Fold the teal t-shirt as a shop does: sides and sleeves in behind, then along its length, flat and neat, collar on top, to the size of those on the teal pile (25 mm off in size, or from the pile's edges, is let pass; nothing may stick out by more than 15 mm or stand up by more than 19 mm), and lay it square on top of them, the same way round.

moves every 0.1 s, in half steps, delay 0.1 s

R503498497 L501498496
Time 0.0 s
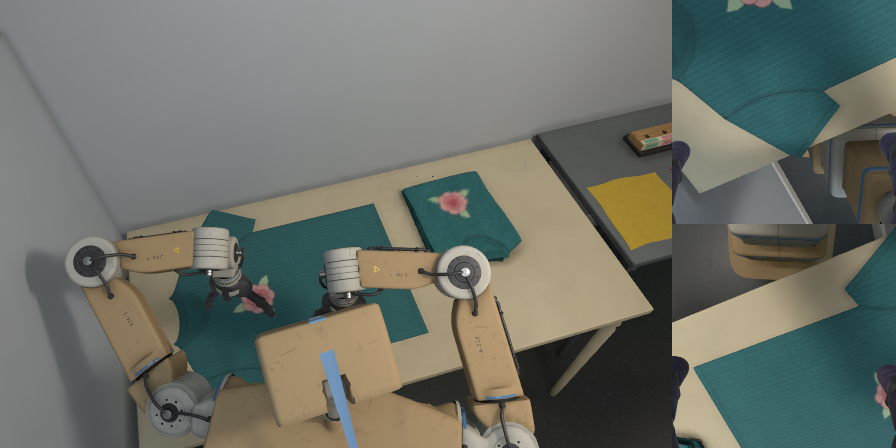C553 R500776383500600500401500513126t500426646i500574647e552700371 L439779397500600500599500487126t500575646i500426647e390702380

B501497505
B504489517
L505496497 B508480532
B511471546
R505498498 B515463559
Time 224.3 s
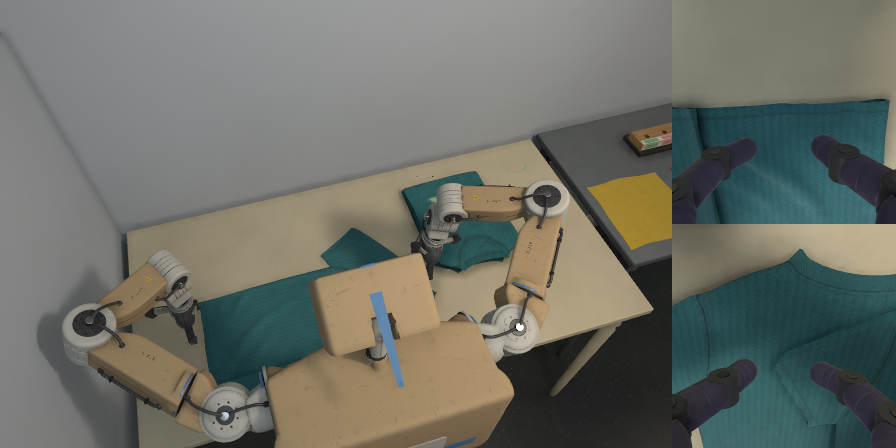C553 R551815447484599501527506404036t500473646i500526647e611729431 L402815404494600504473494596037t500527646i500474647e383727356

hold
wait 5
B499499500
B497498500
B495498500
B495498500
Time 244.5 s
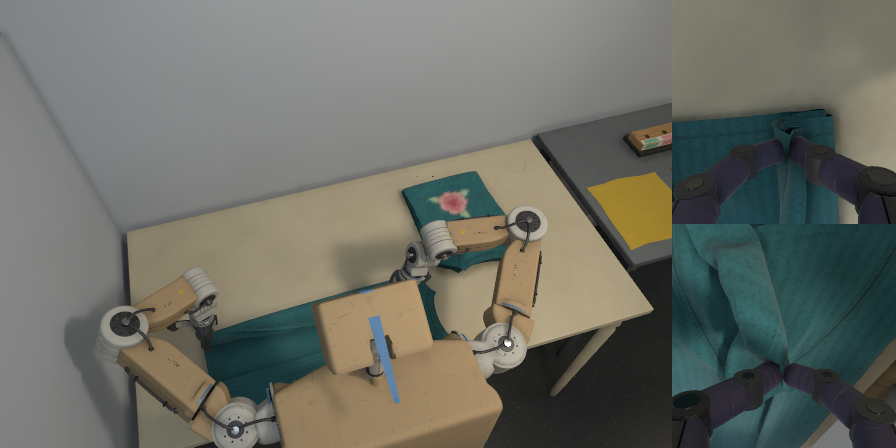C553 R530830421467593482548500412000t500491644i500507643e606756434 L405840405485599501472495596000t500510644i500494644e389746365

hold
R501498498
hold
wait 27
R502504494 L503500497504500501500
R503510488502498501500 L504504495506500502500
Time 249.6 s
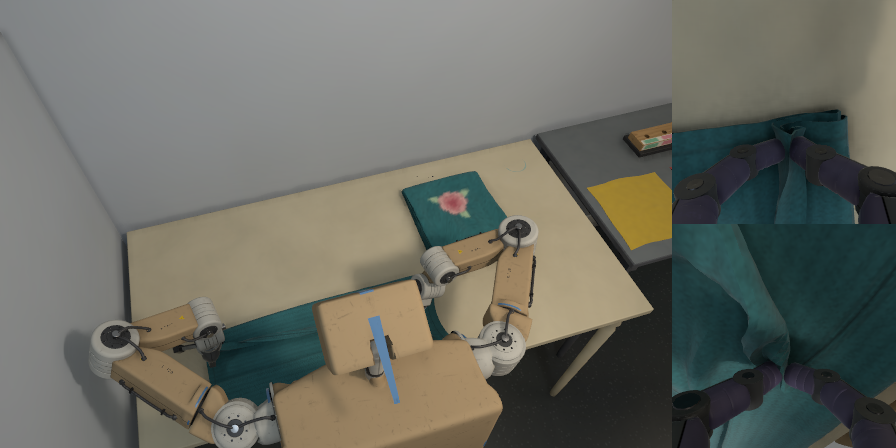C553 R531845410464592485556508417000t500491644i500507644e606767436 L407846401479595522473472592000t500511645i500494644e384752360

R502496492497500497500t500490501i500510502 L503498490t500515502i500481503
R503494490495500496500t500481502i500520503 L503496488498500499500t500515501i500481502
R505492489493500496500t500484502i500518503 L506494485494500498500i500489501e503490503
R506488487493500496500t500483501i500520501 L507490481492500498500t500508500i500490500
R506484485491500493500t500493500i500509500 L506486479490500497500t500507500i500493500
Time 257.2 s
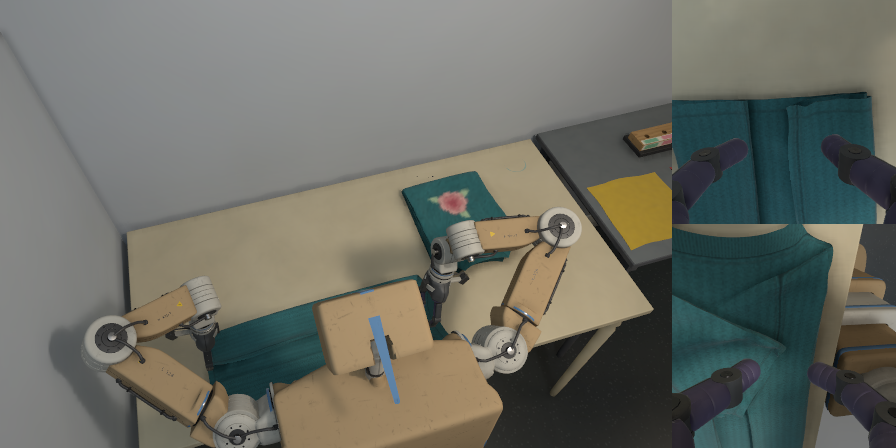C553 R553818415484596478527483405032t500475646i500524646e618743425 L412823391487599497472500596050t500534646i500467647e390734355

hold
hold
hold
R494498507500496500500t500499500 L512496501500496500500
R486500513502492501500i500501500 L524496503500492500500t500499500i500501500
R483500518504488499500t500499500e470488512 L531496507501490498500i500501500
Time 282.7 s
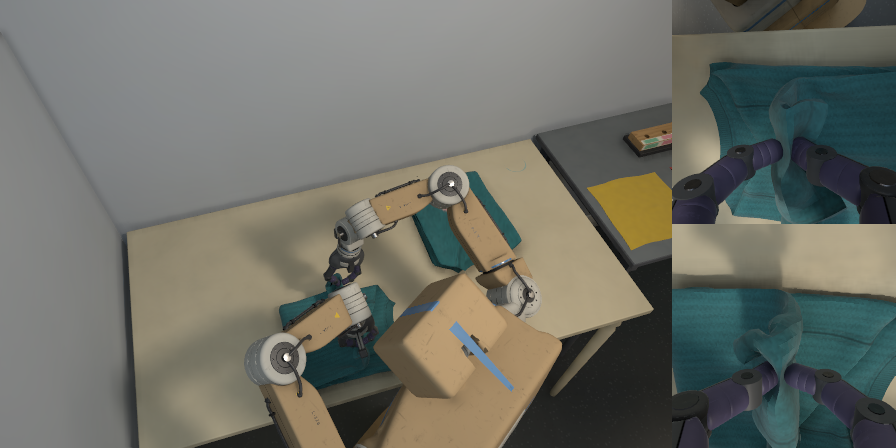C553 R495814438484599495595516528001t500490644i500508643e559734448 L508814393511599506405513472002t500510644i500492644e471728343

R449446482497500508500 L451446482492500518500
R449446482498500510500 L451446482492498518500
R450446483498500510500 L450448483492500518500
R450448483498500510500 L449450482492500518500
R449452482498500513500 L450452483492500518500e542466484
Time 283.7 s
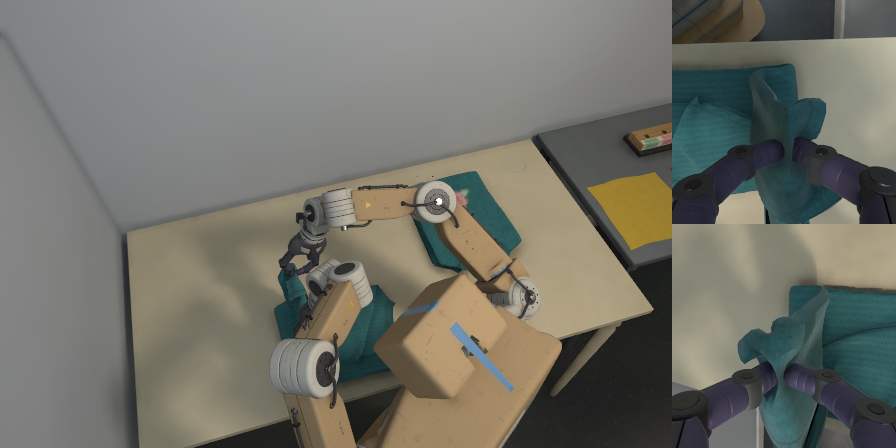C553 R467788429464592489589538526001t500490644i500507643e548728432 L479788384479598494406478473001t500511644i500493643e489710332

R454482485496502514500 L454482485496500517500
R455492486496502514500 L457492485496500517500
R458500486498500513500 L460500485496500514500
R464506487497500511500 L464506487495500512500
R467508487497500511500 L467508487497500511500
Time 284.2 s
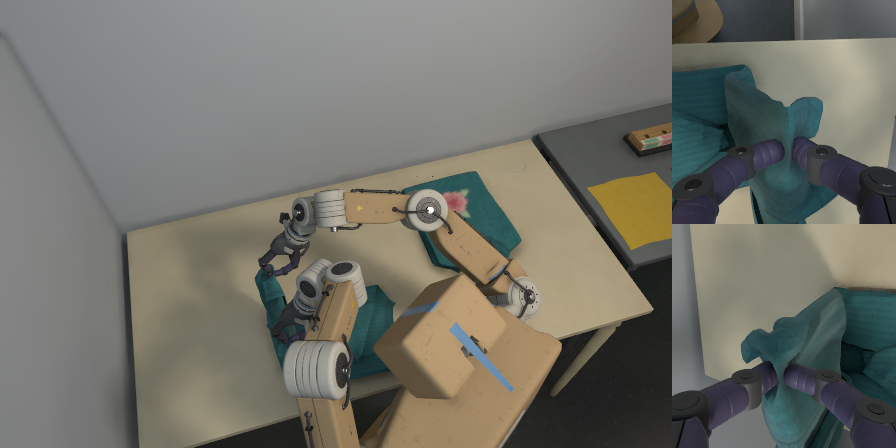C553 R454785425453587486584549524001t500490644i500507643e543732429 L467785381466593490410465474001t500511644i500493643e490709332

R471508489498500510500 L471510489498500510500
R478508490500500508500 L477510489498500510500
R488504495 L486504494
hold
R503498497
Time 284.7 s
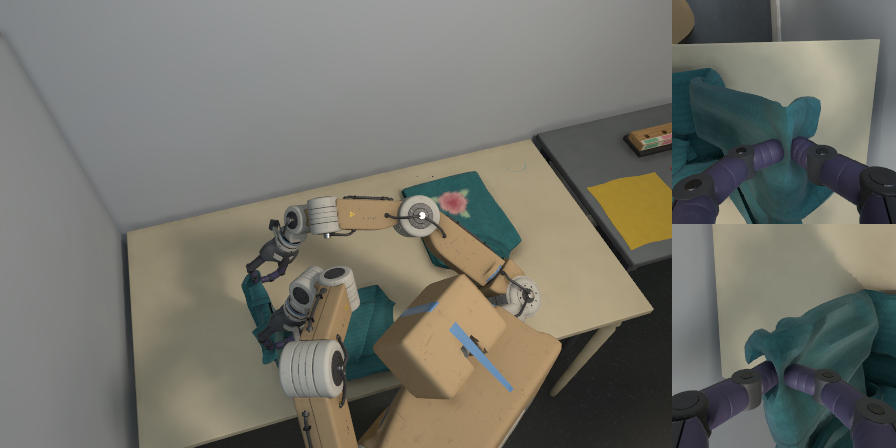C553 R447788423448584485581554524001t500490644i500507643e541735429 L460788379459591488413458475001t500511644i500493643e489710332

hold
hold
hold
L503498497
R504498499 L504498499
hold
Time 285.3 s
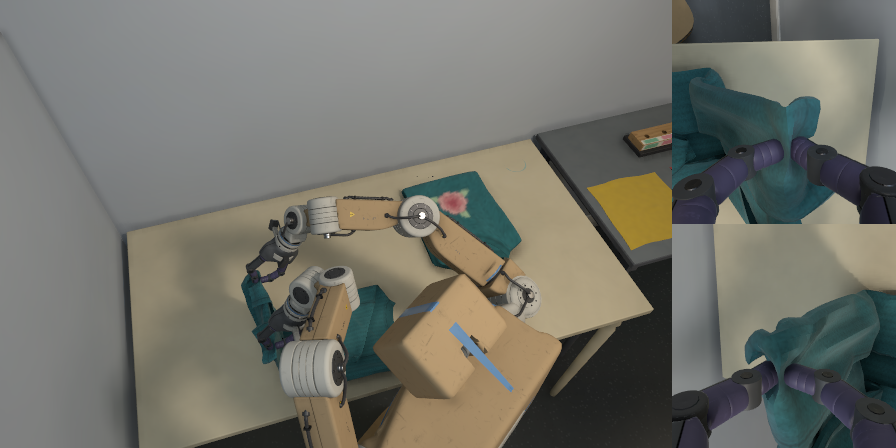C553 R447788423448584485580554524001t500490644i500507643e541735429 L460788379459591488413458475001t500511644i500493643e489710332

hold
hold
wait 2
R500488497498500504500 L497488497500500503500
R493478495497500506500 L492478494500500506500
R489472494497500508500 L488474492498500507500i500532479
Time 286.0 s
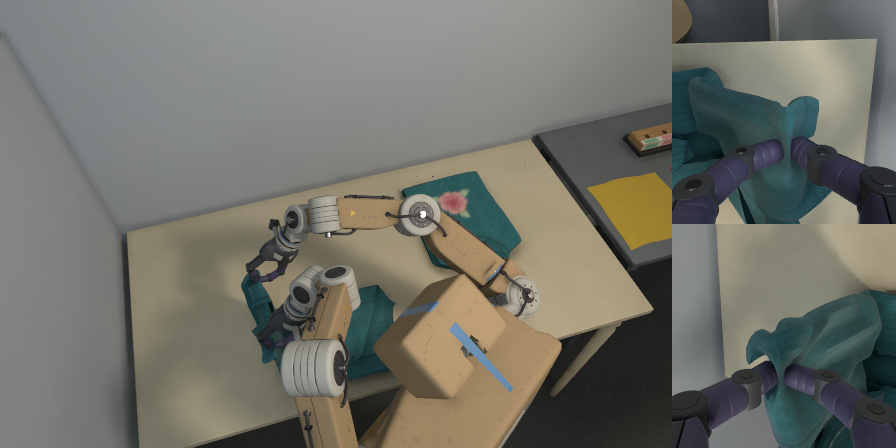C553 R447786423446583484579556523001t500490644i500507643e541734429 L459786379458590488414456475001t500511644i500493643e490709332

R483472491498500510500 L482474492497500508500
R479476492498500513500i500469480 L479474492497498511500
R476478492496500514500 L475478490496498514500
R472486490495500515500 L472486490496500514500
R470494487495500515500 L468494488496500514500
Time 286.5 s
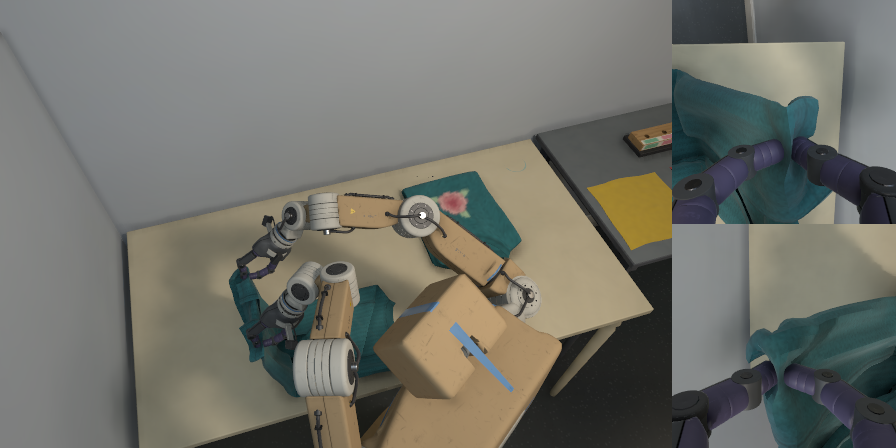C553 R440780421437575482572566521001t500490644i500507643e540735429 L453780377449585485419447476001t500511644i500493643e494709332

R467504487496500517500 L464504487496500514500
R464512487496500517500 L464512487496500514500e494506508
R472518490496500514500 L474518489498500510500e492508510
R482522492498500510500 L482522492498500507500
R490524495498500507500 L489524494
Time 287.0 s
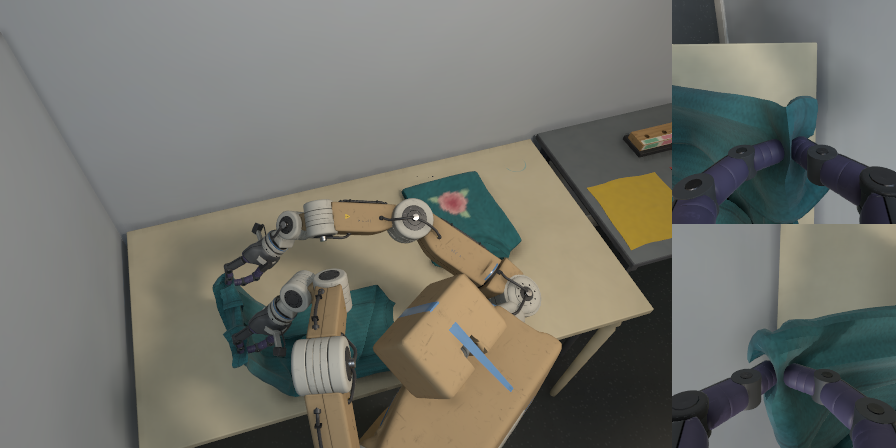C553 R431784419429567479564574519001t500489644i500507642e538742431 L444784374441579483424439478001t500511644i500493643e492711334

R496526496498500507500 L494526497
R500524497 L499524496
R501520499 L500520497
R503510497499500501500
R503502497 L501502499
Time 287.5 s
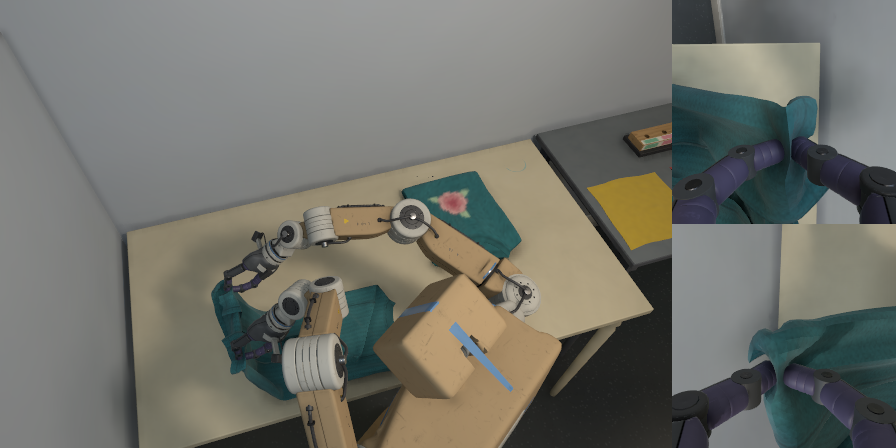C553 R430790418427564478562577518001t500489644i500507642e538746435 L443790374441579482425438478001t500511644i500493643e489712335

hold
hold
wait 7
R504498499 L504496499501500499500
R511498501502500496500 L511496501502500496500
R520496504503500492500 L518498502502500493500
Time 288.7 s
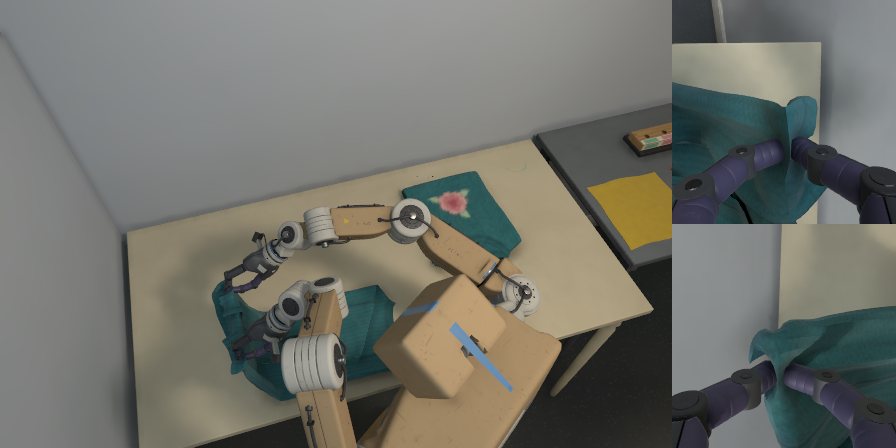C553 R430791418427564478562576518001t500489644i500507642e539746435 L443790374441579483424439478001t500511644i500493643e489712335

R525496504505500490500 L522498504503500492500
R529498506503500489500 L527496506502500490500
R529498506502500487500 L529498506503500489500
R532498506504500486500 L532498506503500489500
R535498506505500485500 L532498506504500486500
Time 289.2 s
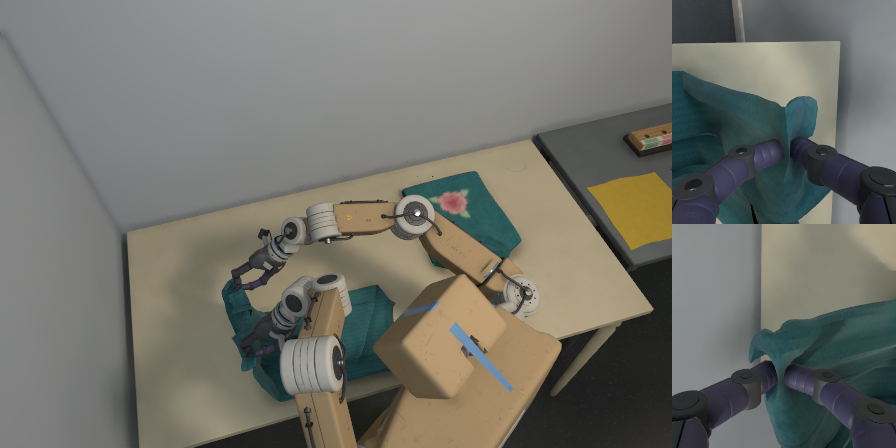C553 R437791420434572480569569520001t500489644i500507642e540741435 L450791376449585485419447476001t500511644i500493643e488711334

R538498509505500485500 L536500508504500486500
R541498509505500482500 L539500508505500485500
R543498509505500482500 L541500509505500485500
R543500509505500482500 L542500511505500482500
R546502510505500482500 L545500511505500482500
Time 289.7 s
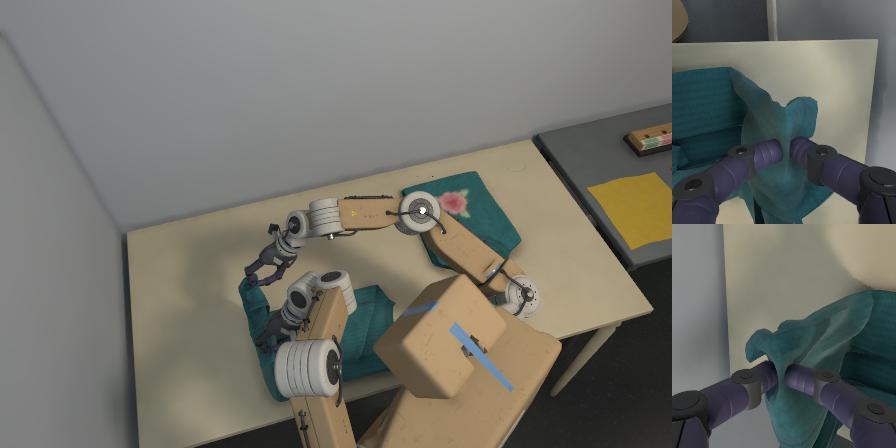C553 R448791423445582484579557523001t500490644i500507643e543736433 L460791379461591489412459475001t500511644i500493643e486711332

R549500510505500482500i500469480 L548500511505500482500
R553500514505500482500 L550502511505500482500
R553502514504500483500 L550502511505500482500e492502500
R556504511504500483500 L555502513505500479500
R556504511507500483500 L555504513505500479500
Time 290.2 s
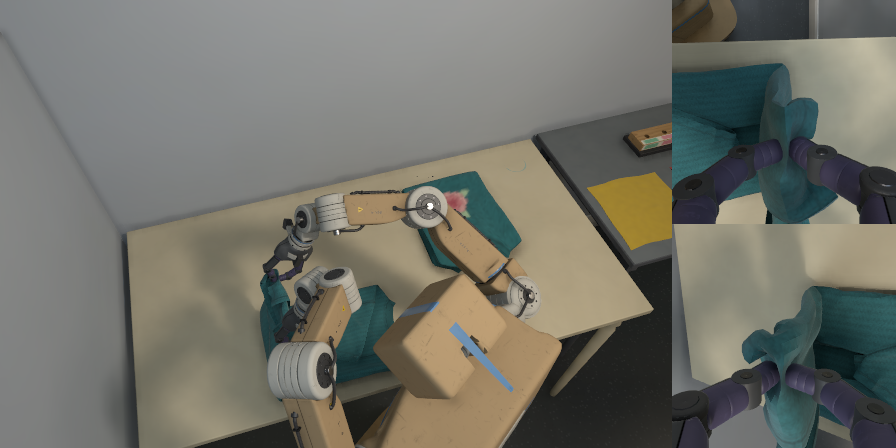C553 R461792427459590488587543525001t500490644i500507643e547731435 L474792383477597493407476473001t500511644i500493643e484711332

R556506511505500482500 L553506514507500481500
R555508513504500483500 L552508513507500481500
R555512513504500486500i500468479 L553512511507500481500i500533478
R553520511503500489500 L550520511505500482500
R552526513503500489500 L549526512507500483500t500475486
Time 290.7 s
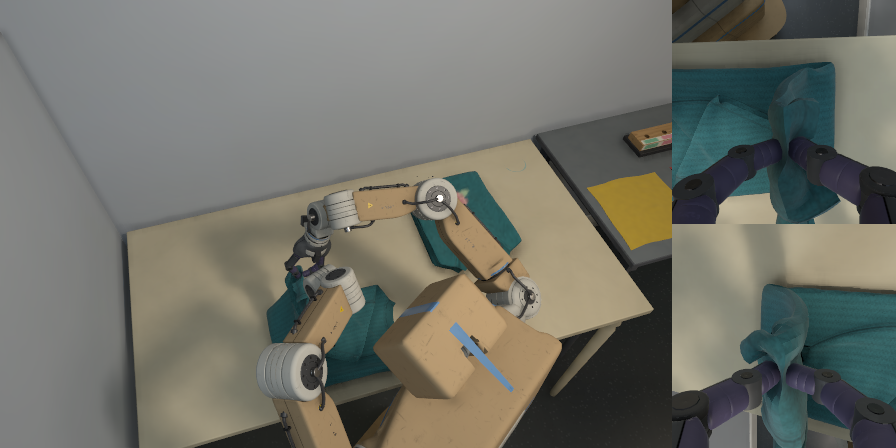C553 R476795432471595492592530527001t500490644i500507643e552729439 L488796387494600499404494472001t500511644i500493644e478715334

R552532513503500489500 L549532512507500483500
R548536511502500490500 L548536511507500483500
R543538509500500492500 L543538509506500486500
R543538509502500493500 L541538506506500489500
R542540508502500493500e516512521 L541540506506500489500
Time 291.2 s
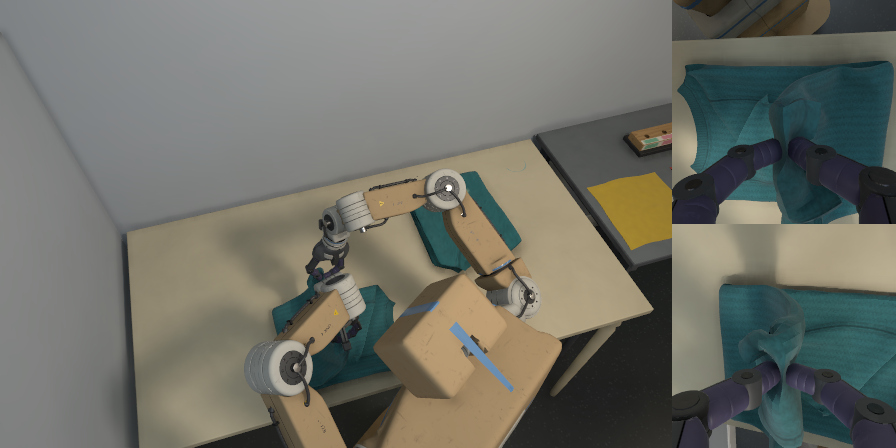C553 R488806435479598494594522527001t500490644i500507643e558732447 L501806391508600504404509472001t500510644i500492644e472723339

R538540506 L536540508506500489500
R536540508502500496500 L535540506506500489500e485530516
R534540507502500496500 L532540506506498489500e485530516
R532542506500500494500 L531542504506498489500e484536518
R529542506 L528542504506500489500e486536518
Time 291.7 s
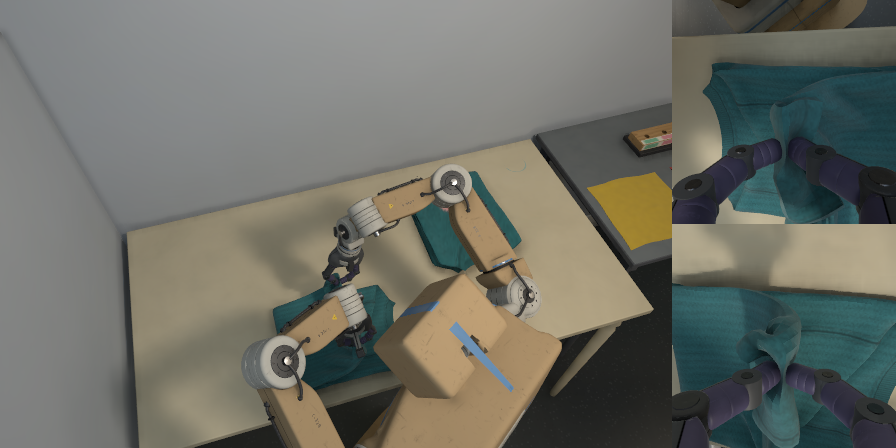C553 R498817438483598495595518527001t500490644i500507643e563737453 L511817394517598509406519472001t500510644i500492644e468731344

R528538504500500497500 L525540504506500492500
R527538503 L525540504505500493500
R522536504501500499500 L522536504503500494500
R520534504503500497500 L520536504502500496500
R521534503 L518534502502500496500i500534477
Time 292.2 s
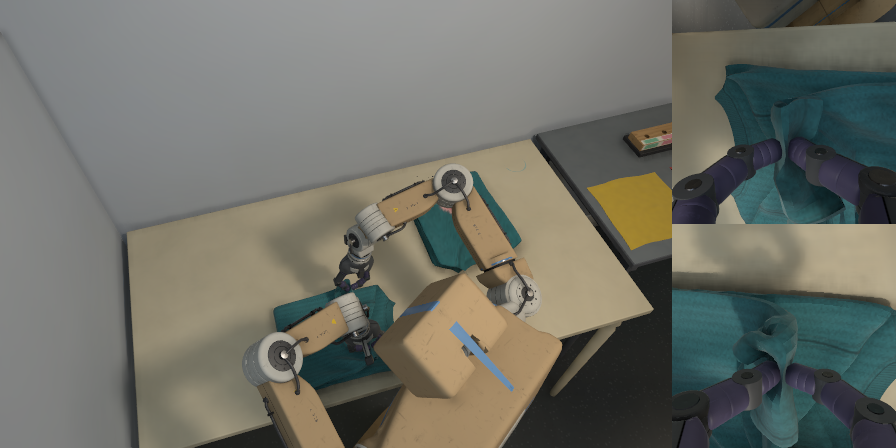C553 R505829440485599496595515528001t500490644i500508643e565742457 L518829396524596512407526473001t500510644i500492644e468740349

R518532502 L517532501502500496500
R514528501 L514530501
R514528501 L511528501503500497500
R513524499 L511524501
R510522499 L510522499
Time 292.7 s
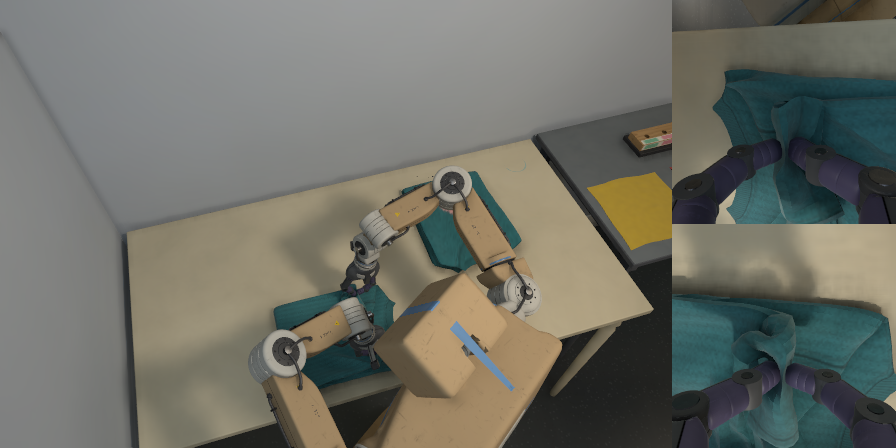C553 R510838442486599496595514528001t500490644i500508643e567747460 L522838397527595513408529473001t500510644i500492644e469747352

R508520500 L507522499
R507518499 L506518500
L504508499
R501500499
hold
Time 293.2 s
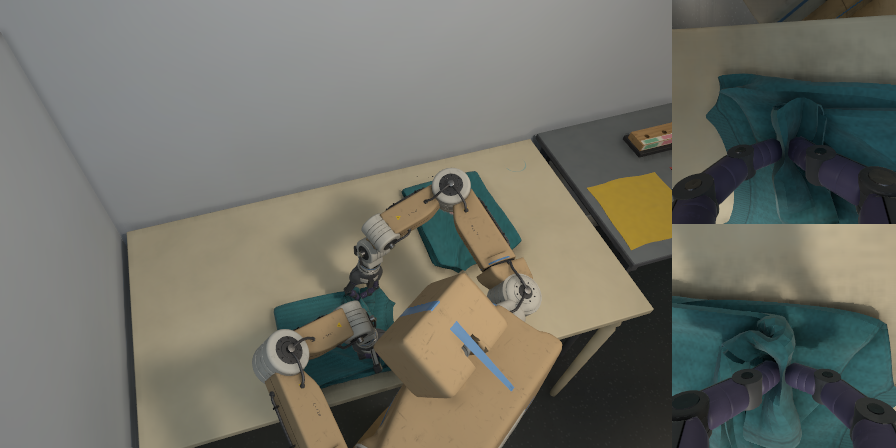C553 R511843442486599496595514528001t500490644i500508643e567750461 L524843398527595513408529474001t500510644i500492644e470750354

L500498497
hold
hold
R499496496
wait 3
Rt500522488i500471482
Rt500516492i500478488 Lt500483491i500525486
Rt500514494i500482491 Lt500500499i500503498
Rt500508496i500489495 L500496497t500510502i500489502
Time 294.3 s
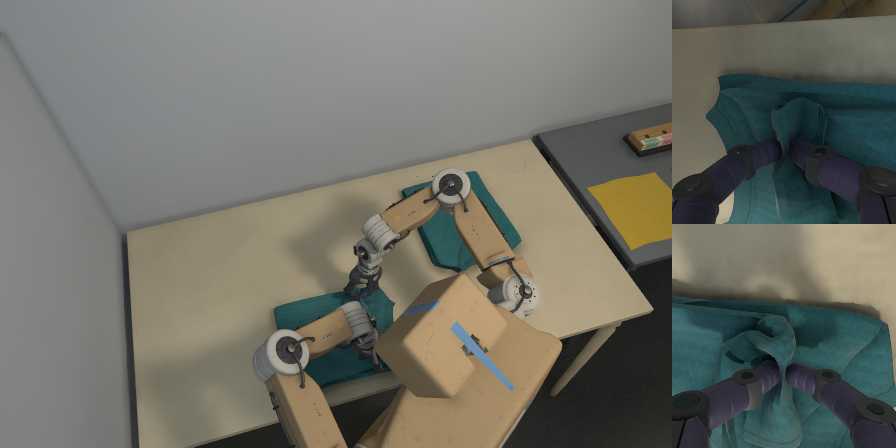C553 R511843442486599496595514528001t500490644i500508644e567750461 L524843398527595514408529474002t500511644i500492644e470750354

Rt500496500i500503500 L500494497t500511502i500487502
Rt500483502i500519503 L500492497t500520502i500477502
Rt500489502i500514503 L500490497t500508501i500490501
Rt500481501i500522502 L500490497t500514500i500485500
R499496499t500494500i500508500 L500490497499500499500t500505500i500494500
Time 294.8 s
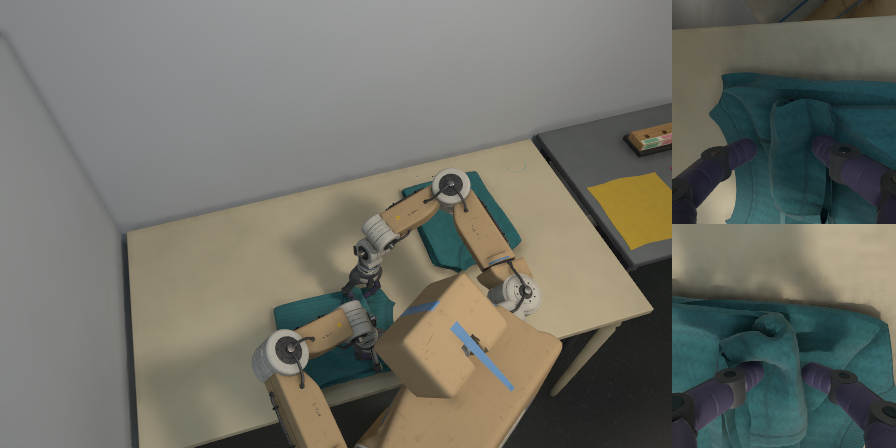C553 R511843442486599496595514528032t500475646i500524647e567750461 L524841398527595514408529474040t500529646i500472647e469749354

R499494499t500485500i500515500 L500492497t500514500i500485500
R500494497t500487500i500514500 L500494497
hold
hold
hold
